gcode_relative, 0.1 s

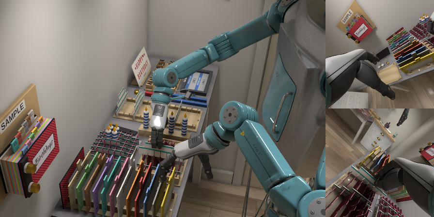R 464 -66 119, 5 9 -99, 23 97 10, 0, tips 15 41 124, 24 54 125, 7 53 125. L 390 230 267, 0 0 -100, -100 0 0, 96, tips 15 12 123, 21 -106 124, 4 -106 125. Base. Camera 480 1007 1016, -2 -82 -57, -100 0 3

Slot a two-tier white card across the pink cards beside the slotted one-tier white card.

T1 G91 G1 X1.0 Y0.3 Z-1.5 A-0.4 B-0.3 C-0.5 S0.0
